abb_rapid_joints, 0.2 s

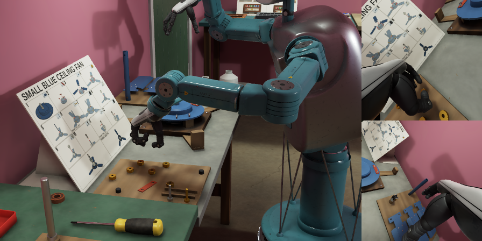R joints 99 43 -30 116 73 -115 39, 537 -231 272, 0 0 -100, 97 26 0, 96, tips 15 -12 123, 21 106 124, 4 106 125. L joints 90 71 -66 93 87 -62 -6, 609 395 55, -7 3 -100, -90 43 8, 12, tips 17 -28 107, 18 -66 108, 6 -44 74. Torso joints 97. Base. Camera 450 1633 616, 5 -93 -36, -100 -5 -2
T_ROB_R: MoveAbsJ [98.8,43.2,-30.3,116.4,73.0,-115.0,39.4], vmax, fine, tool0;
T_ROB_R: g_MoveTo 96.0;
T_ROB_R: Set_thumb [15.0,-12.0,123.1];
T_ROB_R: Set_index [21.2,105.6,124.2];
T_ROB_R: Set_middle [4.0,106.3,125.3];
T_ROB_L: MoveAbsJ [89.8,70.7,-65.9,92.5,87.2,-62.4,-5.9], vmax, fine, tool0;
T_ROB_L: g_MoveTo 11.7;
T_ROB_L: Set_thumb [17.2,-28.0,106.6];
T_ROB_L: Set_index [17.7,-65.7,107.9];
T_ROB_L: Set_middle [6.3,-43.8,73.7];
Set_torso [97.0];
Set_base [0.0,0.0,0.0];

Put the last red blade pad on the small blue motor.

T_ROB_R: MoveAbsJ [98.9,43.1,-30.4,116.3,73.0,-115.0,39.4], vmax, fine, tool0;
T_ROB_L: MoveAbsJ [86.8,73.7,-63.4,84.1,95.5,-60.8,-22.1], vmax, fine, tool0;
T_ROB_L: g_MoveTo 12.2;
T_ROB_L: Set_thumb [17.2,-27.8,106.4];
T_ROB_L: Set_index [17.4,-64.9,107.8];
T_ROB_L: Set_middle [6.3,-43.8,73.9];
Set_base [0.0,0.2,0.0];
